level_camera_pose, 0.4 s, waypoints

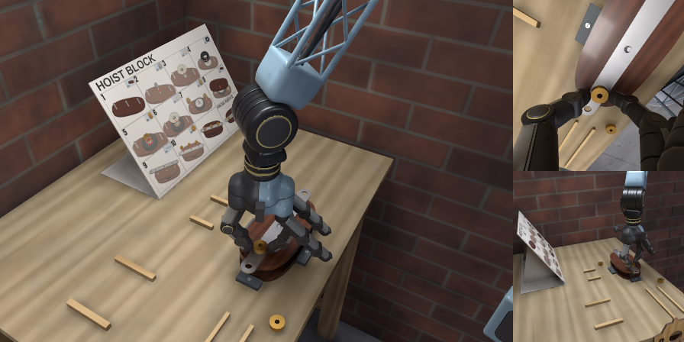R 15 612 545, 0 100 0, 100 0 -6, 25, tips 0 -24 176, 30 124 157, 0 25 178, -30 121 160. Camera 688, 1 63 78, 100 -2 0
R504653386500600500600500494025t500500500i500500500m500500500r500500500

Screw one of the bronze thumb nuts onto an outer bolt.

R504653386500600500588500453008t500506498i500493505m500489497r500499501
